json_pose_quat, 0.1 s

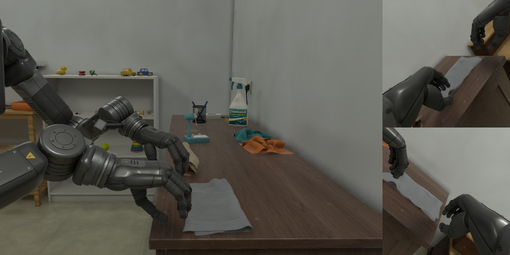R 505 -134 852, 46 9 -88, 87 15 47, 20, tips 15 29 124, 21 64 125, 4 65 126, -12 65 122, -28 67 109. L 499 61 852, 34 -16 -93, -84 39 -37, 20, tips 15 -29 124, 21 -64 125, 4 -64 125, -13 -65 122, -28 -66 110. Base. Camera 519 -664 1108, 4 98 -18, 100 -3 1
{"right": {"position": [0.505, -0.134, 0.852], "rotation": [0.152, 0.625, 0.743, 0.187], "gripper": 0.020, "thumb": [0.015, 0.029, 0.124], "index": [0.021, 0.064, 0.125], "middle": [0.004, 0.065, 0.126], "ring": [-0.012, 0.065, 0.122], "little": [-0.028, 0.067, 0.109]}, "left": {"position": [0.499, 0.061, 0.852], "rotation": [0.103, -0.529, 0.827, -0.161], "gripper": 0.020, "thumb": [0.015, -0.029, 0.124], "index": [0.021, -0.064, 0.125], "middle": [0.004, -0.064, 0.125], "ring": [-0.013, -0.065, 0.122], "little": [-0.028, -0.066, 0.110]}, "base": [0.000, 0.000, 0.000]}

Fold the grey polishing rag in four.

{"right": {"position": [0.508, -0.130, 0.854], "rotation": [0.144, 0.609, 0.759, 0.182], "gripper": 0.045, "thumb": [0.015, 0.015, 0.124], "index": [0.021, 0.079, 0.125], "middle": [0.004, 0.079, 0.126], "ring": [-0.012, 0.078, 0.122], "little": [-0.027, 0.080, 0.109]}, "left": {"position": [0.499, 0.065, 0.854], "rotation": [0.101, -0.536, 0.823, -0.157], "little": [-0.028, -0.067, 0.110]}}
